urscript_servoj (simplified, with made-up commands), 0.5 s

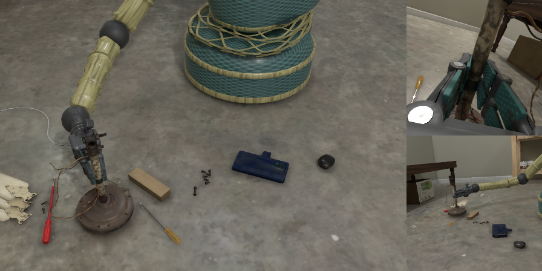R joints 44 18 129 67 126 29 -85, 952 93 187, 46 89 -7, 89 -46 1, 19. Torso joints 40. Camera 1393 781 1002, -60 -44 -66, -59 80 0
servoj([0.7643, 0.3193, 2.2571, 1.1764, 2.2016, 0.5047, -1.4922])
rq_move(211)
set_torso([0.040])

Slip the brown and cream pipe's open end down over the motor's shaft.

servoj([0.7073, 0.2868, 2.3507, 1.1548, 2.2645, 0.5599, -1.6147])
rq_move(254)
